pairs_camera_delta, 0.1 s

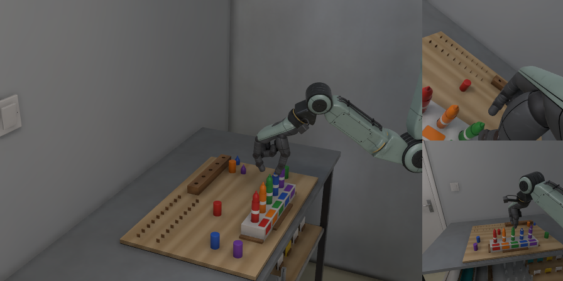R 174 80 1671, -1 92 39, -91 -17 38, 17, tips 20 31 149, 20 79 150, 8 53 78, -14 50 70. Base. Camera 899, 0 -92 -39

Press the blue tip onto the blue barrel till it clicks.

position x=-6 y=-27 z=+16 rotation rx=+0.0 ry=+3.0 rz=+0.7 grip=+1 thumb thumb_x=+0 thumb_y=+0 thumb_z=+0 index index_x=+0 index_y=+2 index_z=+0 middle middle_x=+0 middle_y=-1 middle_z=+7 ring ring_x=+0 ring_y=-2 ring_z=+8 | base forward=+0 left=+0 turn_left=+0.0
